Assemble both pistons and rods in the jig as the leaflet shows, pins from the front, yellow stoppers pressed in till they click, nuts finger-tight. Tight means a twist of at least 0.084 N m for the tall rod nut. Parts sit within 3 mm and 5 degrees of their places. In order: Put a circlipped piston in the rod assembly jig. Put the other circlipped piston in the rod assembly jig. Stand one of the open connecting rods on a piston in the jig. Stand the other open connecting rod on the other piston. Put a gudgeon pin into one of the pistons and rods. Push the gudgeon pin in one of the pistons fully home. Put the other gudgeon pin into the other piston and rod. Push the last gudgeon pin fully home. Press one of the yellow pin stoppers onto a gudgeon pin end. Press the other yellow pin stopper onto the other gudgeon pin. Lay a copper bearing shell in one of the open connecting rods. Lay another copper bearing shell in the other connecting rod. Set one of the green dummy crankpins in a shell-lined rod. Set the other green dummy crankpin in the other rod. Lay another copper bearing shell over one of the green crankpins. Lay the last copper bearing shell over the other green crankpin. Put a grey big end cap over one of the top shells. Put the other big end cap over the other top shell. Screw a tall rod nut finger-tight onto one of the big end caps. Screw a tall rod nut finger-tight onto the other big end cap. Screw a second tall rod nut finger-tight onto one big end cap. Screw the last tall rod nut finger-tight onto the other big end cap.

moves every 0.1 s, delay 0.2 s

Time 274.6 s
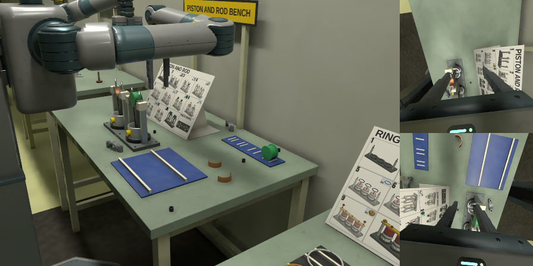C522 R463591580499600500416499446054e510533507 L417572659500600500583500556100e338530679

R579522471
R579522471
R579522471
R579523471
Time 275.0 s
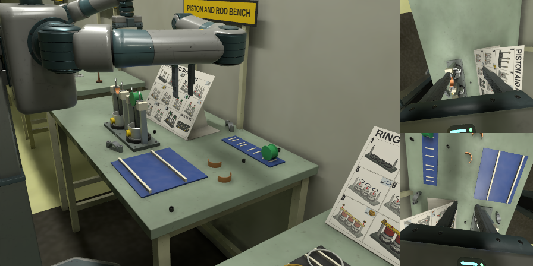C522 R484597574499600500416499446054e514536494 L417572659500600500583500556100e338530679

R579522471
R579522471
R579522471e501507479
R579522471
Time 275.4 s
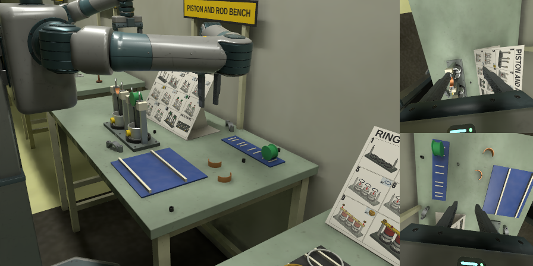C522 R512604565499600500416499446054e516541478 L417572659500600500583500556100e338530679

R579522472
R577521473
R574522474
R567523476
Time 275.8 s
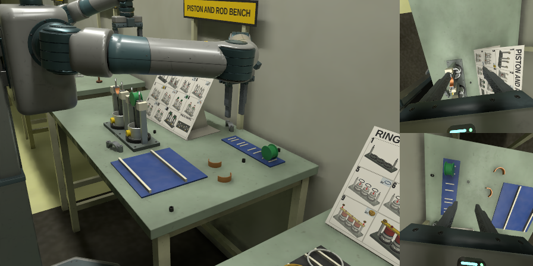C522 R536612557498600500416498446054e516543474 L417572659500600500583500556100e338530679

R558525478
R547526483
R535529488e497511515
R523528492
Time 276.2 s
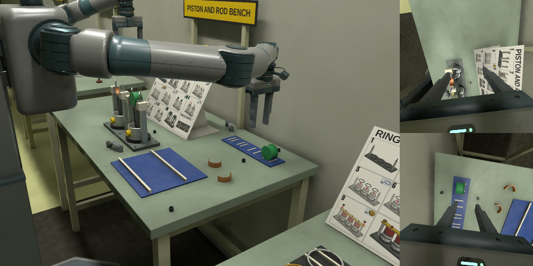C522 R557619550498600500416498446054e516547476 L417572659500600500583500556100e338530679

R512525496
R505519498
R501512499
hold
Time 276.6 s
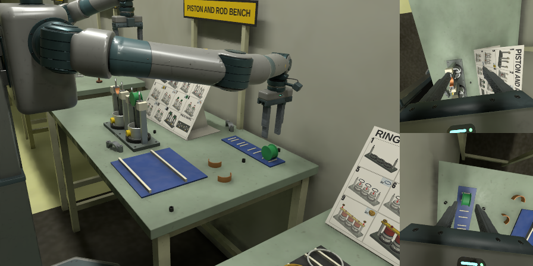C522 R564628547499600500416499446054e515550479 L417572659500600500583500556100e338529679

hold
hold
hold
hold
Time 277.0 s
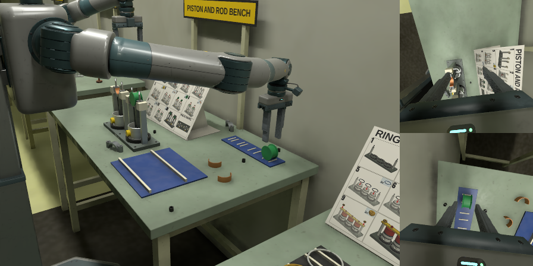C522 R565630548499600500416500446054e515551479 L417572659500600500583500556100e338529679

hold
hold
hold
R499499500
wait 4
R498505499
R498511499
R497520498
R498526498500499499500
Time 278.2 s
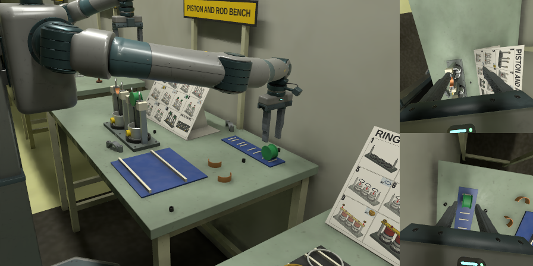C522 R564630548499600500416500446054e515551479 L417572659500600500583500556100e338529679

R498528498
R499526498
R499521499
R499516499
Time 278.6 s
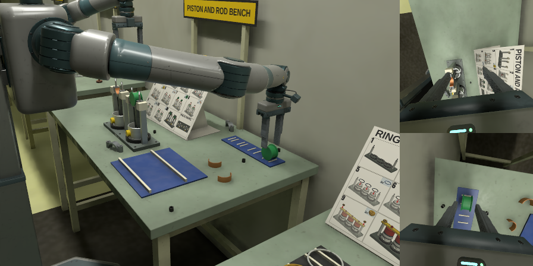C522 R564637548500600500416500446054e514555480 L417572659500600500583500556100e338529679

R499509499
hold
hold
hold
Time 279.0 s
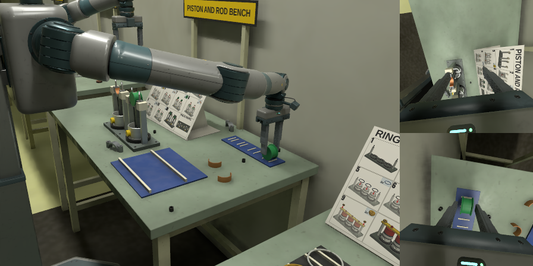C522 R564643548500600500416500445054e513558481 L417572659500600500583500556100e338529679

hold
R499499499500500500460
R499499499500500500460
R499499499500500500460
R499499499500500500490
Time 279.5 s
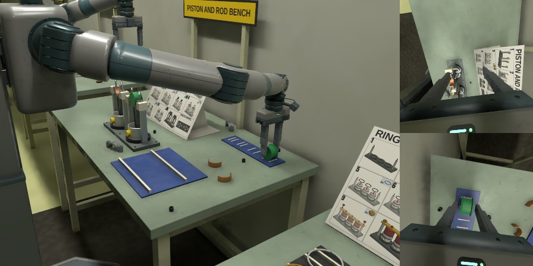C522 R564644548500600500416500445034e513558481 L417572659500600500583500556100e338529679

R499499499500500500490
R499499499500500500490
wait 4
R499490499
R499480499
R500470499
R499465499
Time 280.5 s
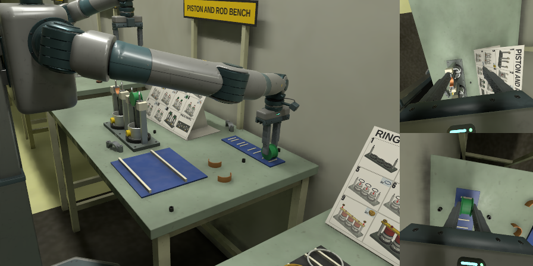C522 R564642548500600500416500445033e513557480 L417572659500600500583500556100e338529679

R499466498e503481498
R499472498
R499481498
hold
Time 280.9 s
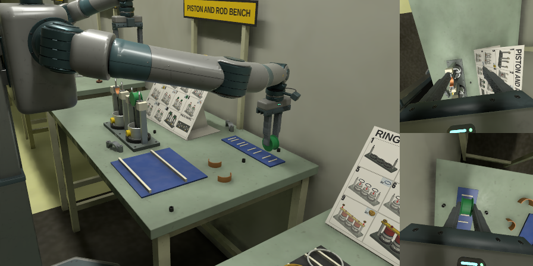C522 R564632548500600500416500446033e515552478 L417572659500600500583500556100e338529679

hold
hold
hold
hold
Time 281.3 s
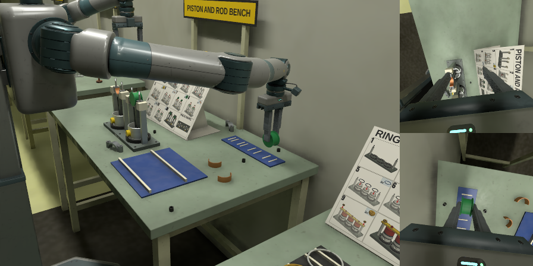C522 R564630547500600500416500445033e515551478 L417572659500600500583500556100e338529679

B496505500
B488514500
B479525500
B472535501
R494494502 B466543502
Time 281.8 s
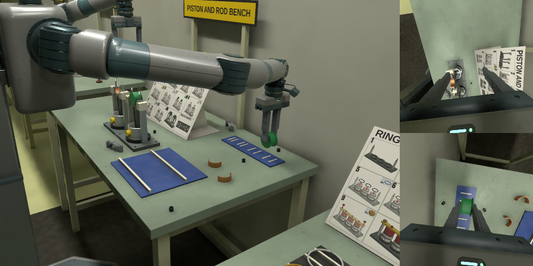C522 R559631549499600500416499446033e508551480 L412572660499600500583501556100e331529681

B462548502
B459551501
B459551501
B460549501
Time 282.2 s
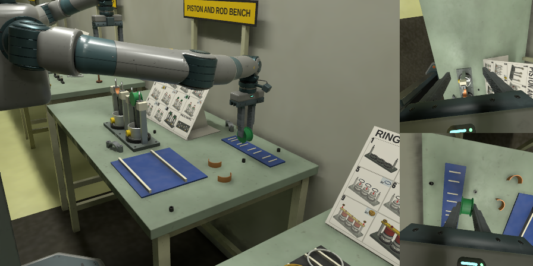C522 R534629559500600500416500445033e485551489 L386572669500600500583500556100e307529689

B463545501
B468539501
B475531501
B483521501
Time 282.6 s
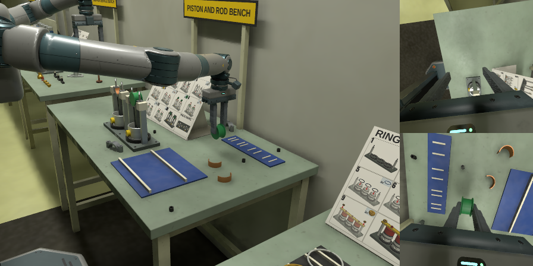C522 R510629567500600500417500445033e462551497 L362572677500600500582500557100e284529696

B491511500
R502501498501500501500
hold
hold
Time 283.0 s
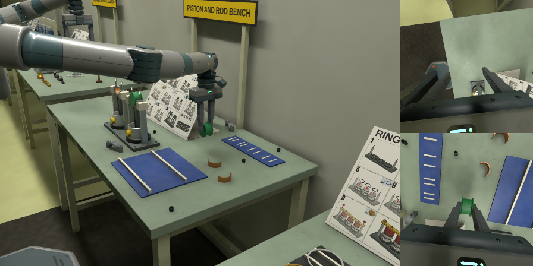C522 R504630569500600500417500445033e455551500 L355572680500600500582500557100e277529699

hold
R496496500
hold
hold
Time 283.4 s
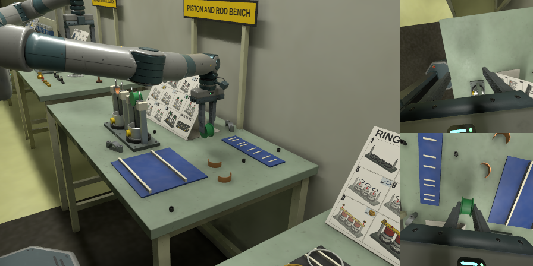C522 R504630569500600500417500445033e455551499 L356572679500600500582500557100e276529699

hold
hold
hold
hold
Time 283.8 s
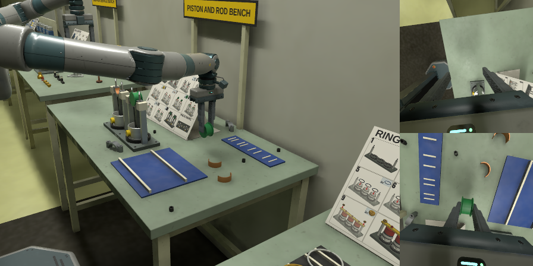C522 R504630569500600500417500445033e455551499 L356572679500600500582500557100e276529699

R499489499
R499479499
R499464499
R499452499
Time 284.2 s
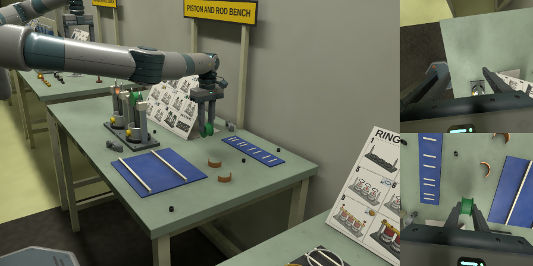C522 R504628569500600500417500445033e455550499 L356572679500600500582500557100e276529699

R499439498
R499428498e503464503
R497419499e502460503
R494415501e501456507
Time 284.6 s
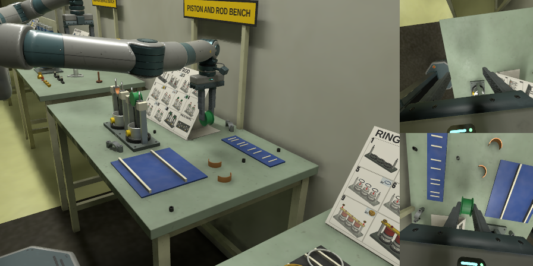C522 R504612569500600501417500445033e456542497 L356572679500600500582500557100e276529699

R486414506e499457509
R478417510e498458511
R464426518
R452436524
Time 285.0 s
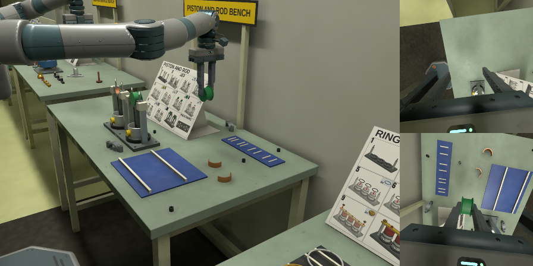C522 R502589570500600501417500445033e457532497 L356572679500600500582500557100e276529699

R439452531
R431467535
R426480538e497490524
R423490540e496492526
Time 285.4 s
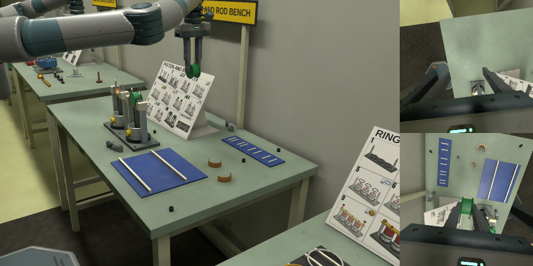C522 R488571578500600501417501445033e456522499 L356572679500600500582500557100e276529699

R422496540500501501500
R421499541
R421500541
R421500541
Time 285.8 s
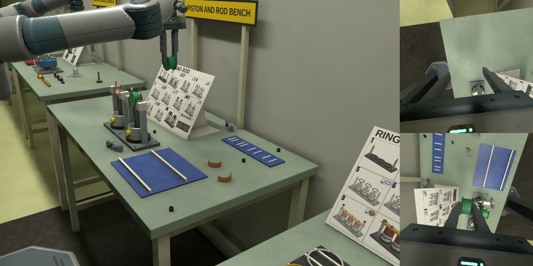C522 R465567590501600500416501445033e454519506 L356572679500600500582500557100e277530699

R421500541500500501500
R421500540e486495550
R422500540e483494552
R422502540e479494556
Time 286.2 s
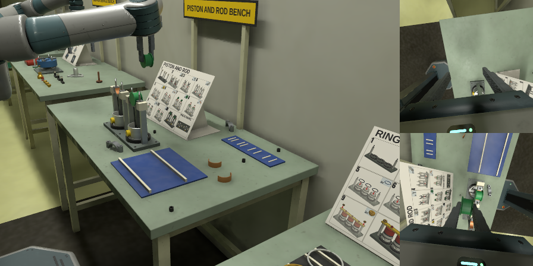C522 R438567604500600500416500446033e451518522 L356572680500600500582500557100e277530699

R422506539e477498556
R425512538e475502556
R435525533
R450538526
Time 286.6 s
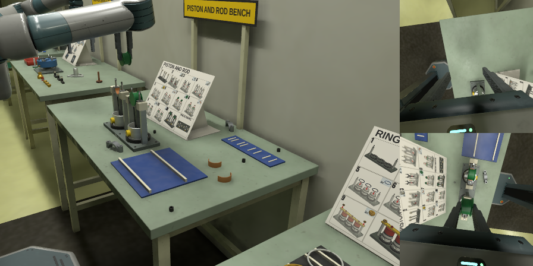C522 R414569616500600500416500446033e444516538 L356572679500600500582500557100e277529699

R472548518
R492551513
R508547510
R515539510
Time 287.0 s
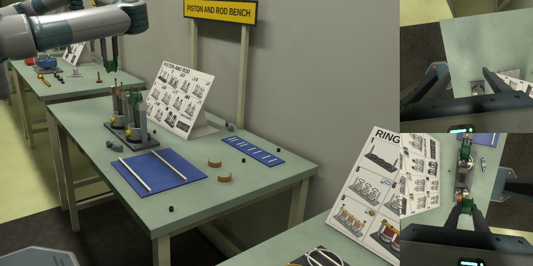C522 R402580623500600500416500446033e440520547 L355572680500600500582500557100e277529699

R516529509
R513521508
R509512505
hold
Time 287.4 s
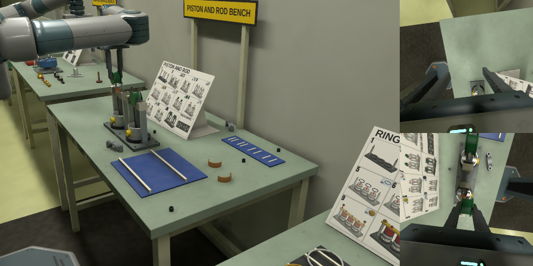C522 R406592627499600500416499446033e440529548 L356572679500600500582500557100e277529699

hold
hold
hold
hold
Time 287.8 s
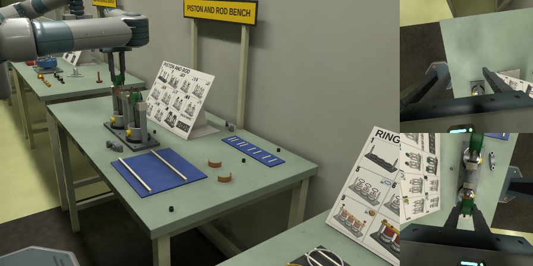C522 R408594628500600500416500446033e440531549 L356572679500600500582500557100e277529699

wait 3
R500499498
R500501498
R500503498500501500500
R500504498
R500505498
R500505498
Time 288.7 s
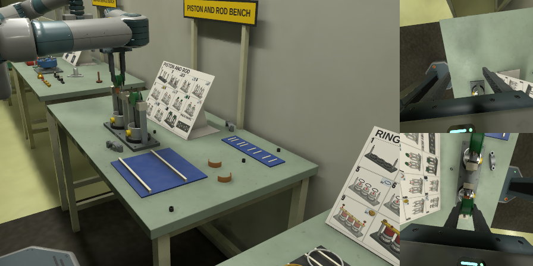C522 R408595628500600500416500446033e440532549 L356572679500600500582500557100e277529699

R500506498
R499506499
R499506499
R499506499
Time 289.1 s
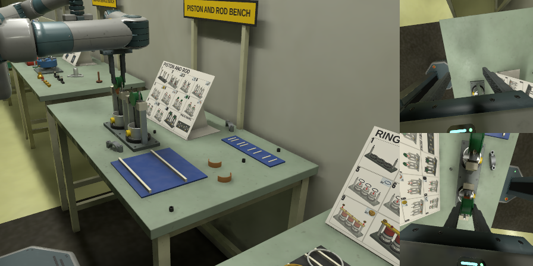C522 R409597628500600500416500446033e440533549 L356572679500600500582500557100e277529699

R499506498
R499506498
R500506498
R500506498e499501503
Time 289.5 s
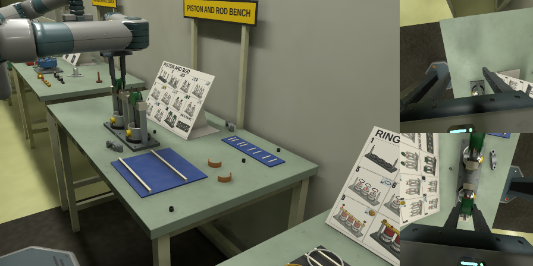C522 R408599628500600500416500446033e440535549 L356572679500600500582500557100e277529699

R500506499
R500506499
R499506498
R499507498
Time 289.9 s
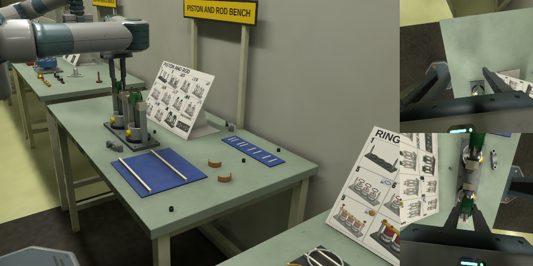C522 R409601628500600500416500446033e440535549 L356572679500600500582500557100e277529699

R499505498
hold
hold
R500501499500500500533
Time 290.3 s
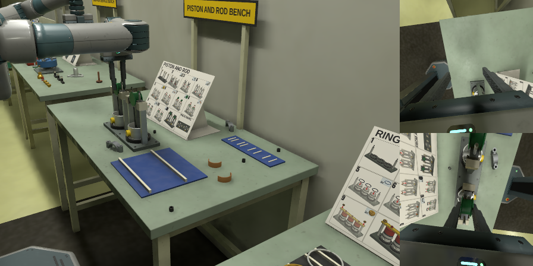C522 R408604628500600500416500446033e440536549 L356572679500600500582500557100e277529699

hold
R500500499
hold
R499497498
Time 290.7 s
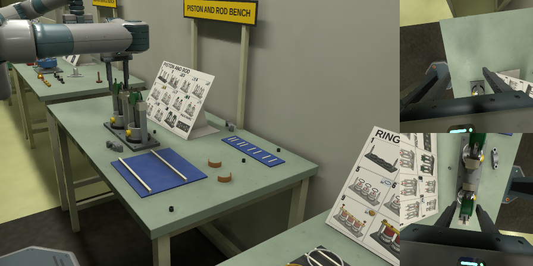C522 R408604628500600500416500446066e440536549 L356572679500600500582500557100e277529699

R500489498
R501479497
R506466492
R513458485500501500500
